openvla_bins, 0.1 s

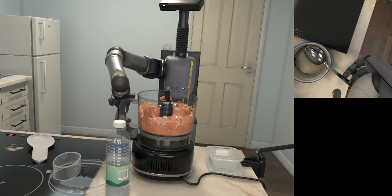R -69 142 1079, 55 83 -14, -58 50 65, 15, tips 14 20 91, 14 60 91, 5 36 62, -8 33 55. Camera 408, 5 -98 -21

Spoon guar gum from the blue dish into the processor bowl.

128 128 128 126 134 127 50 128 128 128 128 128 128 128 128 128 128 128 128
